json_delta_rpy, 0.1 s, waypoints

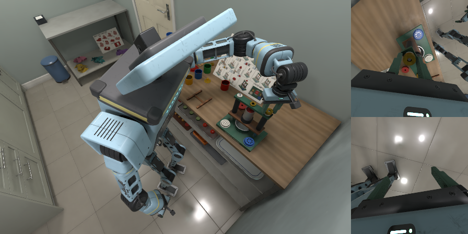R 118 -300 393, 0 0 -100, -2 -100 0, 110. L 518 172 1104, 1 0 -100, -93 -36 0, 38. Base. Camera 354 -405 1716, -29 53 -80, 92 39 -8

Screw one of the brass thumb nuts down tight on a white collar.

{"right": {"position": {"x": 0.0, "y": -0.1, "z": 0.5}, "rotation": {"roll": -0.1, "pitch": 0.1, "yaw": 0.9}}, "left": {"position": {"x": 0.2, "y": 0.3, "z": 0.6}, "rotation": {"roll": 0.0, "pitch": 0.0, "yaw": 24.7}}, "base": {"forward": -0.2, "left": 0.1, "turn_left": 0.0}}
